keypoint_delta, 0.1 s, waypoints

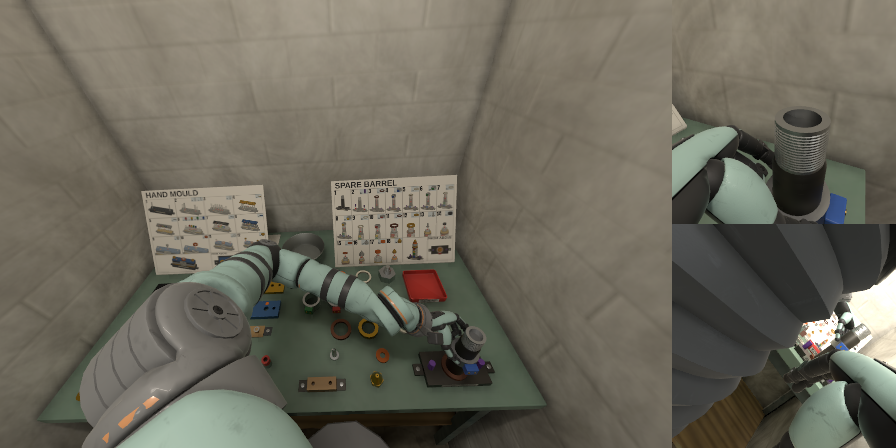R 214 626 -121, -2 93 36, -19 -36 91, 81, tips 13 -10 103, 18 89 104, 3 90 105. L 246 533 217, 50 70 -51, -71 0 -70, 31, tips 13 -10 105, 13 -70 106, 5 -38 53. Base. Head 45 36. Camera 638, -3 63 78, 100 5 0

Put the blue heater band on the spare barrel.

R502500500497501500496500500t500500500 L500523499510501513489501492t501487499i501513499m500500500 B500500500 E495500
